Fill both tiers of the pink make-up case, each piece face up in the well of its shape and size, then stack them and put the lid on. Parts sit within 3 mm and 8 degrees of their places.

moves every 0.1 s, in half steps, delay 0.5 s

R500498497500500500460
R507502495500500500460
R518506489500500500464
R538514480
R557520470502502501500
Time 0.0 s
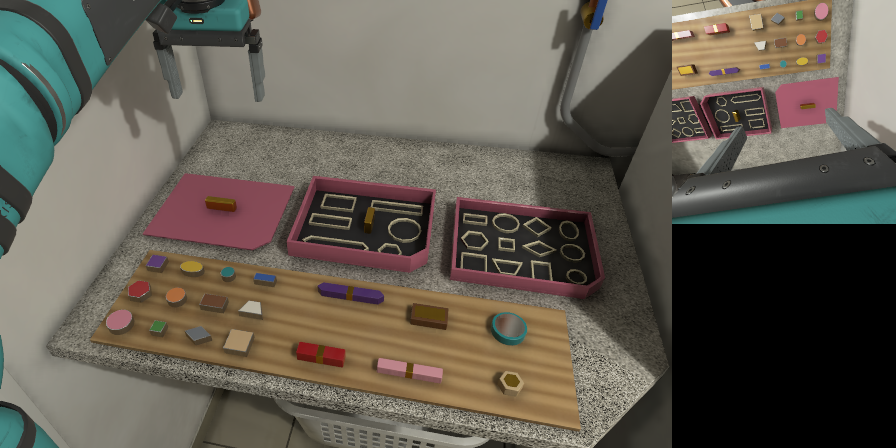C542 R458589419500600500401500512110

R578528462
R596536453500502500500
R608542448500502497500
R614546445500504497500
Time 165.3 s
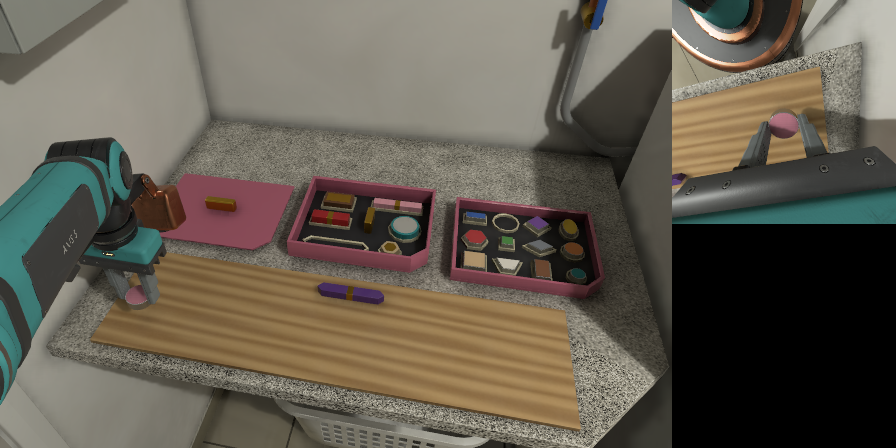C542 R429651382499600500402499522039

R639500541
R639500541
R639500541
R639500544
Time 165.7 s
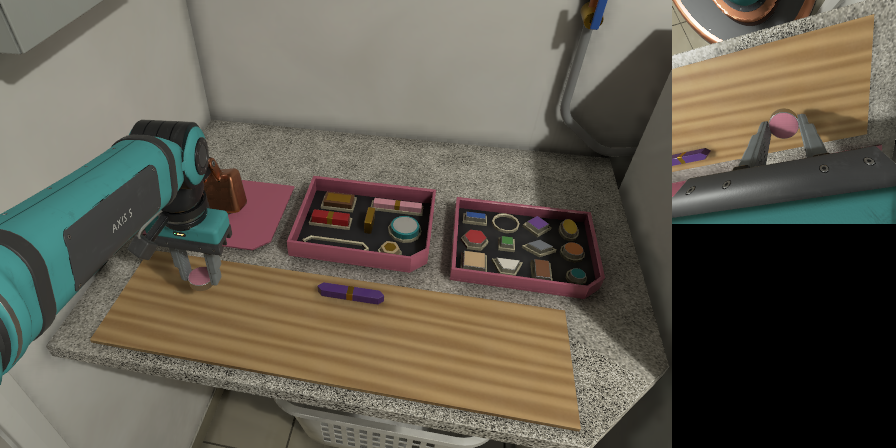C542 R452650389499600500403499522039

R639500544
R639498544
R638498542
R638500542
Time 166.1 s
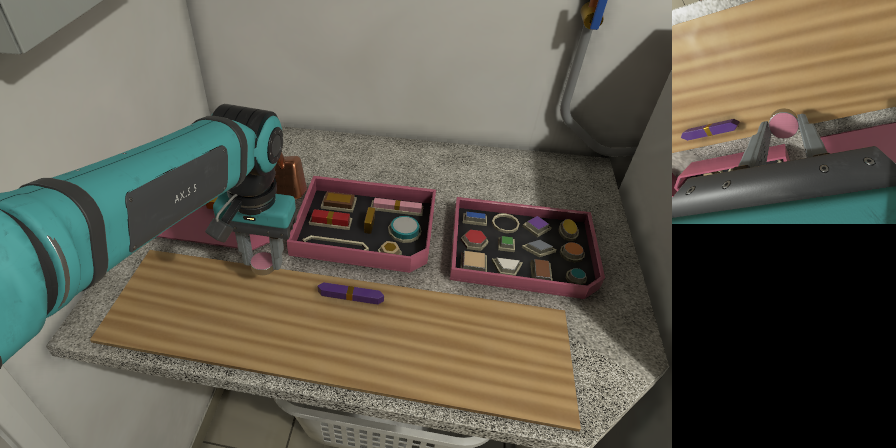C542 R475650397499600500402499522039

R638500542
R638500542
R638498542
R637500544
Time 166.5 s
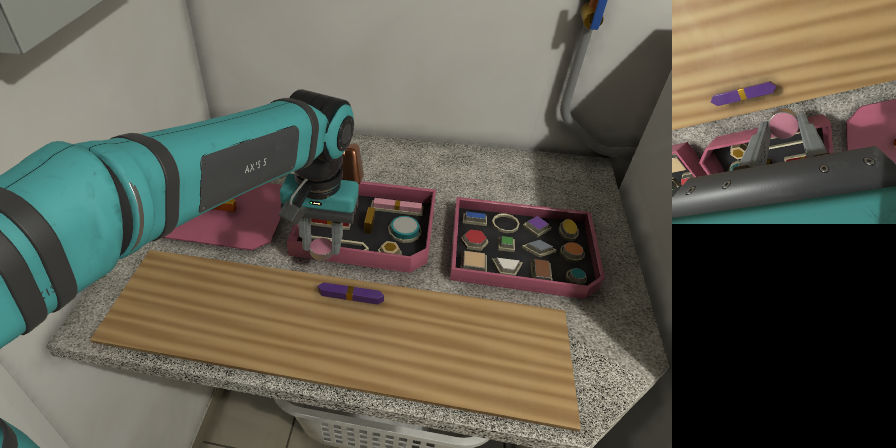C542 R499650404499600500402499522039

R637500544
R637500544
R637498544
R635498543
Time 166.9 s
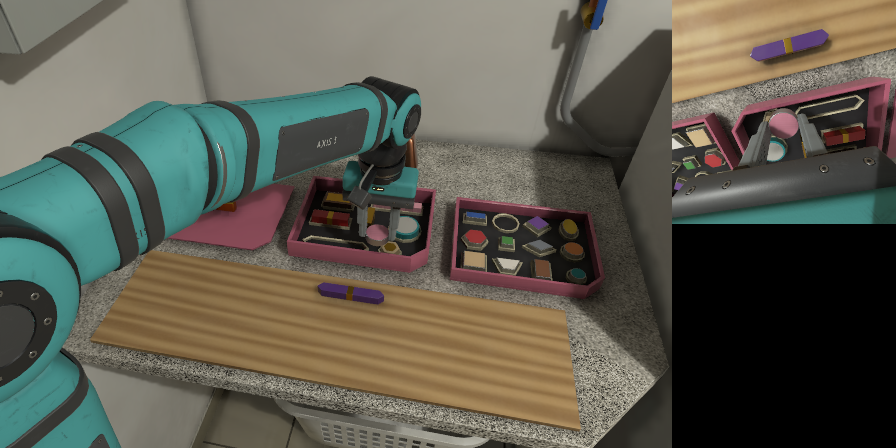C542 R519650411499600500402499522039

R635500543
R632502540
R619508537
R599516530501500498500
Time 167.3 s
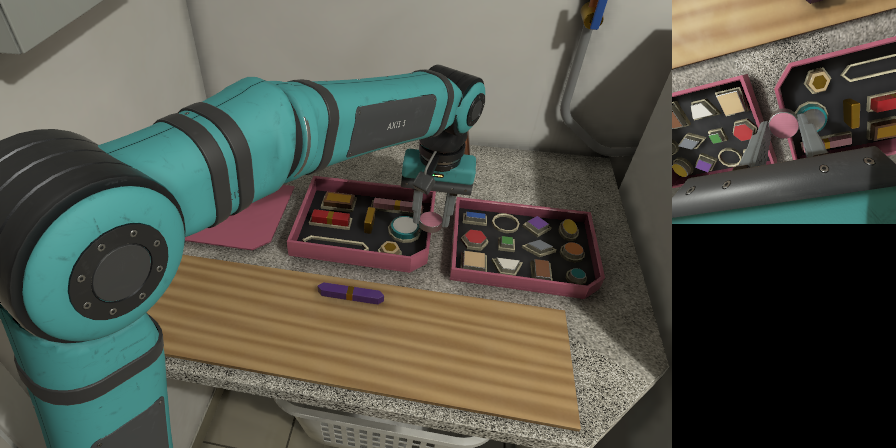C542 R546651419499600500402499522039

R567524521
R539526513
R517518504
hold
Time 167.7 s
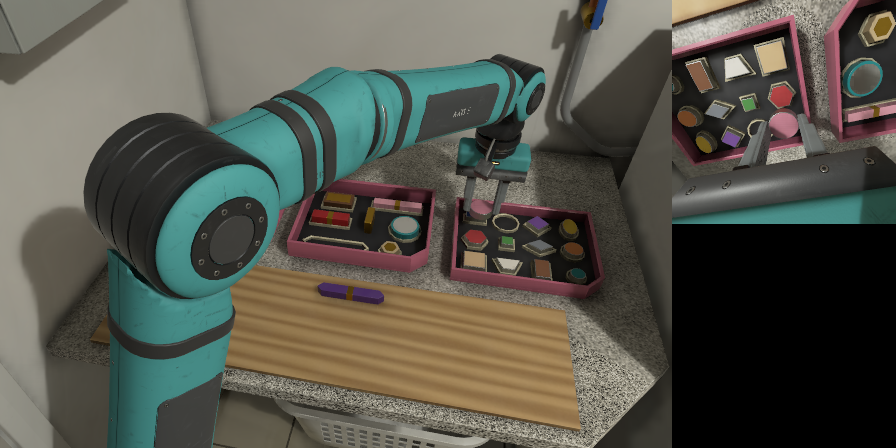C542 R566651426499600500402499522039

hold
hold
hold
hold
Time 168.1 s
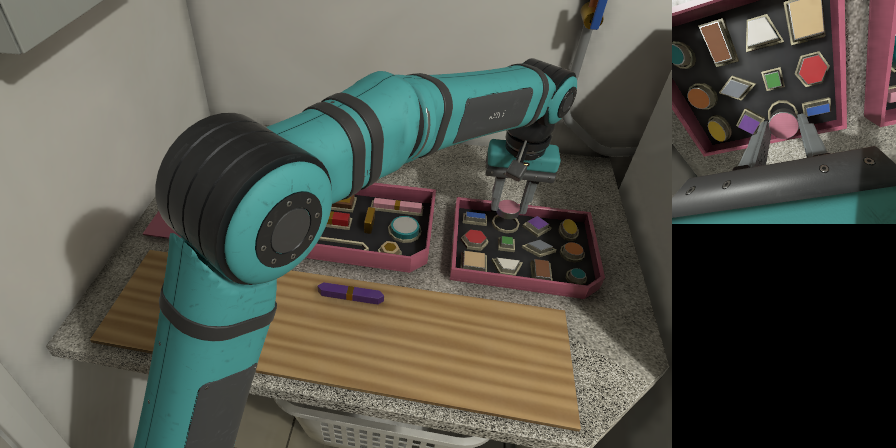C542 R578656430500600500402499522039

R496496499
hold
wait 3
R498508499
R498518499
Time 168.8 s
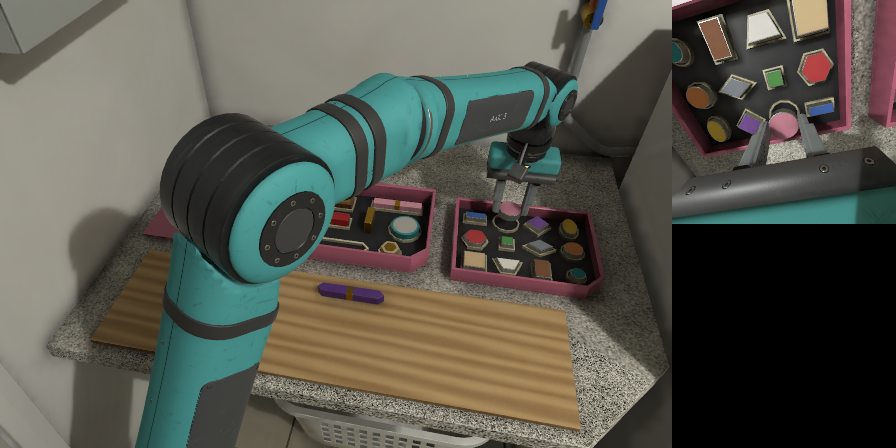C542 R578656430500600500402500522039

R498524499
R498522499
R497516497
R497514497
R498510499
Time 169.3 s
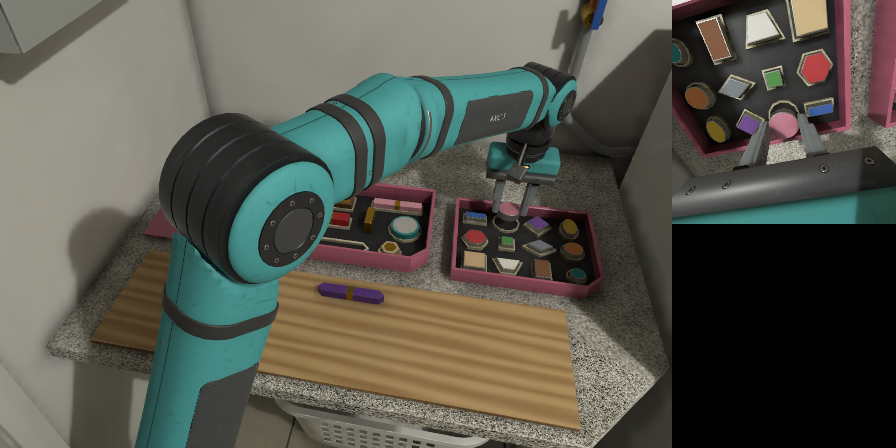C542 R578658430500600500402500522039

R498508499
hold
hold
hold
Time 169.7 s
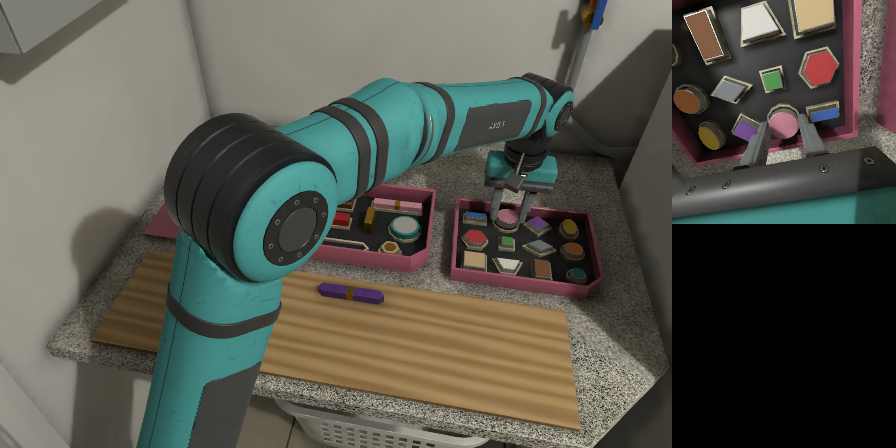C542 R578661430500600500402500522039

R498498499500500500510
R498498499500500500507
hold
hold
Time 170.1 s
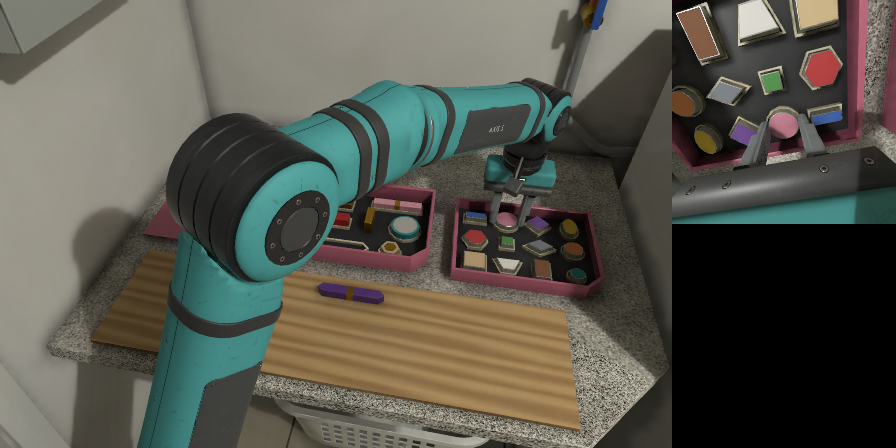C542 R578663430500600500402500522039

R498486499
R498468499
R488452492501492498500
R472442484501480498500
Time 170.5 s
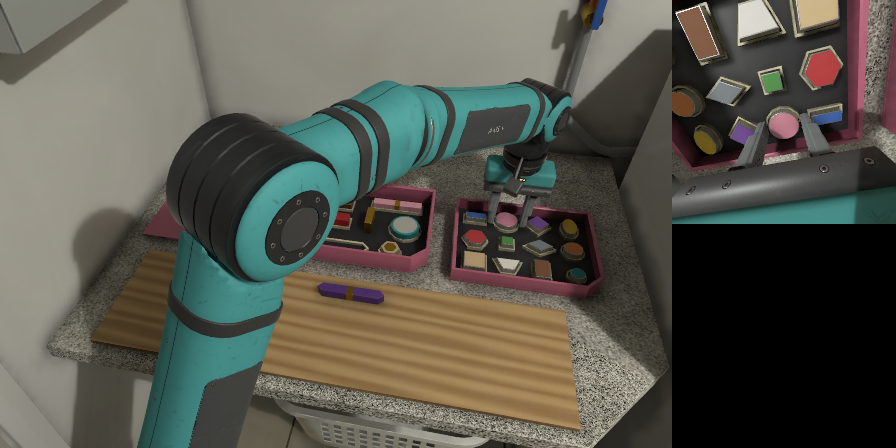C542 R578663430500600500402500522046

R442448469500462500500
R416462454500448500500
R395476441500438500485
R383488433500434500500
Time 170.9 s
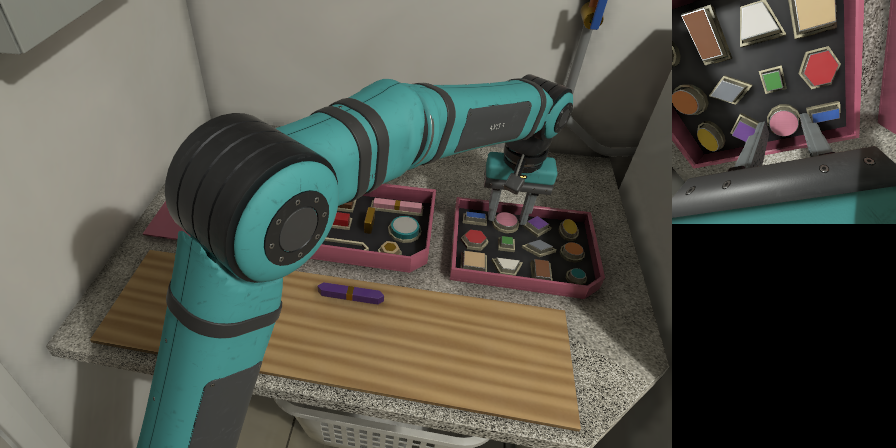C542 R578659429500600500402500521046

R380494431500432500500
R379498432500432500500
R382498432500432500500
R380496434500432500500
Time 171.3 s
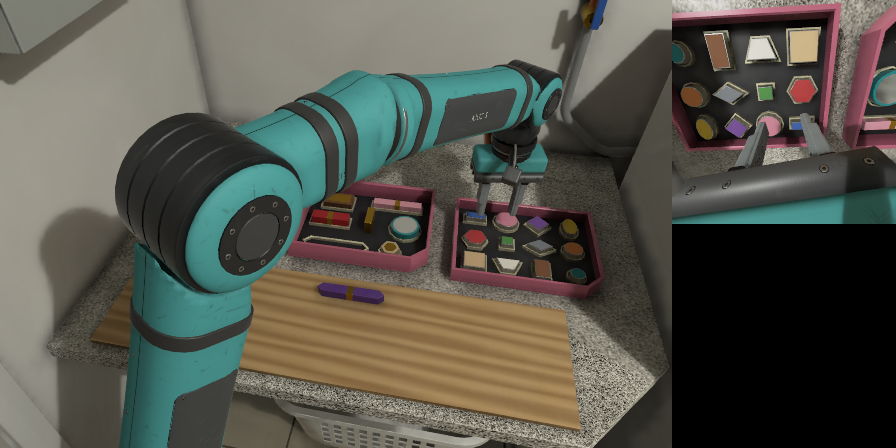C542 R566653423500600500400500495038

R380496434499432502500
R382496432499432502500
R382498432499432502500
R382500432500432500500
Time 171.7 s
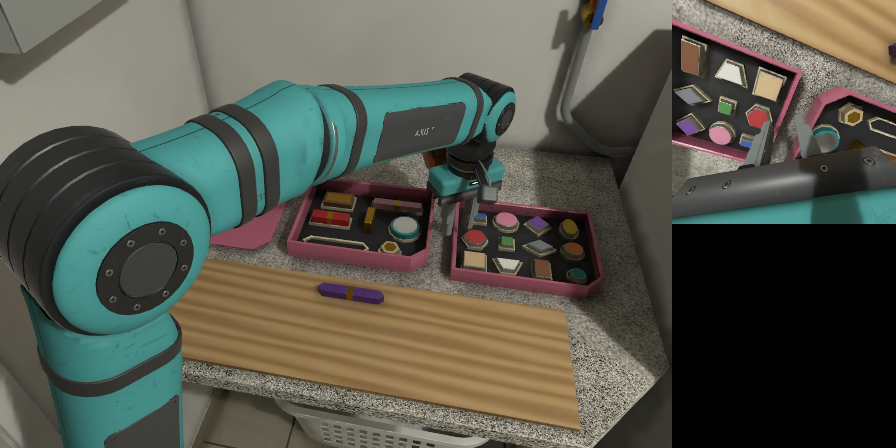C542 R546652411501600501410501455031

R388502437500434500500
R398506444500440500500
R422510456499450502500
R445516469499462502500
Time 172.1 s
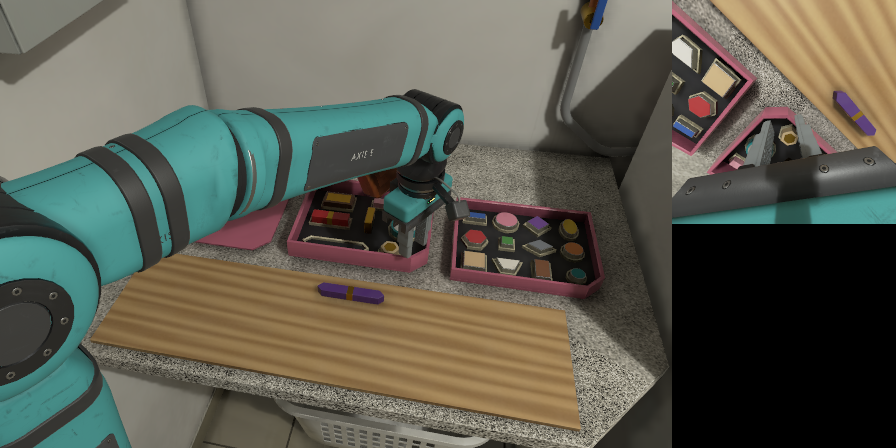C542 R526652400500600500436500423031

R470514482499476502500
R487510491
hold
R497498497
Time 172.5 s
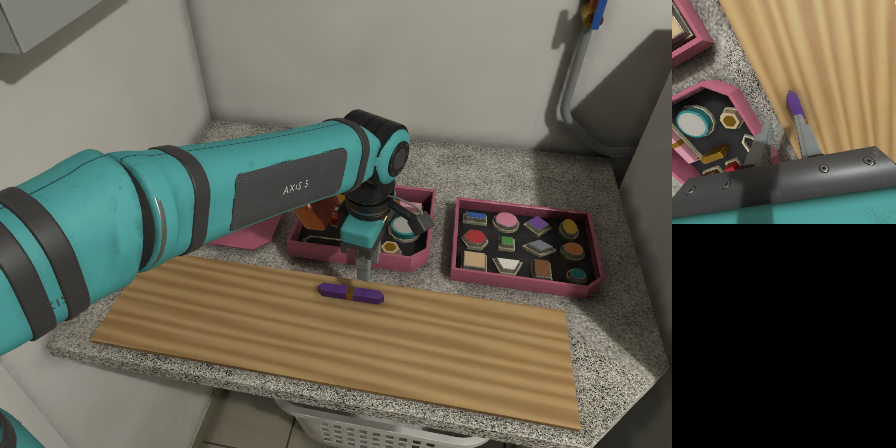C542 R508653390501600500468501405031

hold
hold
R498514499
R498528499
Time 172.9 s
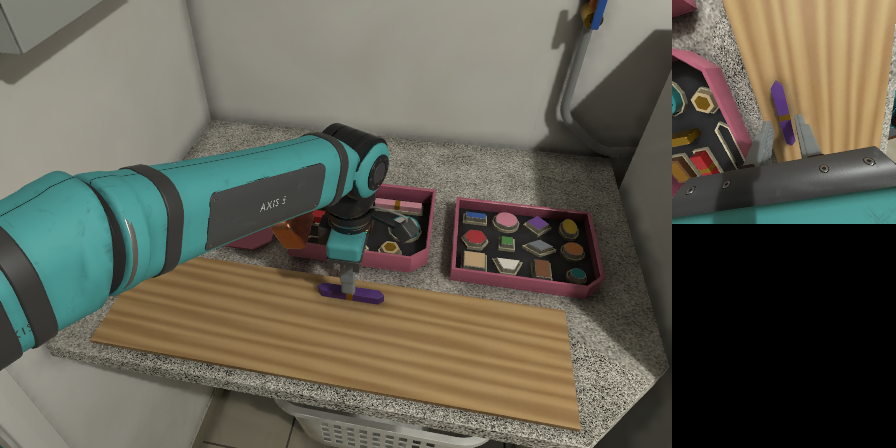C542 R504656388500600500478500402031

R498536499
R500530500
R498520499
R498512499
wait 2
